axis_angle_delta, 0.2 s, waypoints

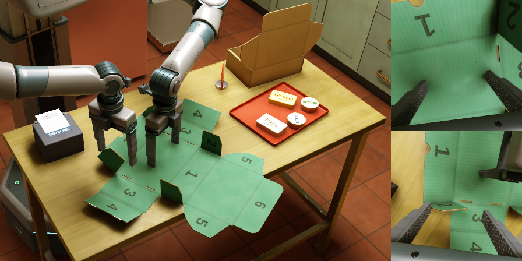R 582 -169 88, 5 3 -100, 97 22 5, 102. L 608 -11 15, 1 0 -100, -22 97 0, 117. Base. Camera 1473 -833 1148, -50 56 -66, 71 70 6

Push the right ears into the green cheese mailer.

right position: 3.1 0.7 0.5; rotation: 0.21 -0.97 -0.09 3.0; gripper: 10.0
left position: -0.3 0.0 -1.2; rotation: -0.33 0.24 -0.91 0.5; gripper: 11.7
base: 0.0 0.0 0.0
